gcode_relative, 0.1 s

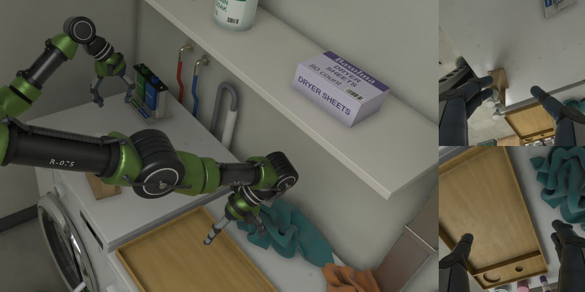R 660 -166 138, 0 0 -100, 100 0 0, 126, tips 0 -75 146, 12 74 147, -12 74 147. L 443 326 238, 6 -15 -99, 98 -18 9, 62, tips 0 40 145, 12 -39 146, -12 -39 146. Base. Camera 233 -753 1086, 36 65 -67, 92 -35 15

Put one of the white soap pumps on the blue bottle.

T2 G91 G1 X-12.9 Y-18.0 Z-3.3 A-1.2 B0.1 C-2.1 S62.6
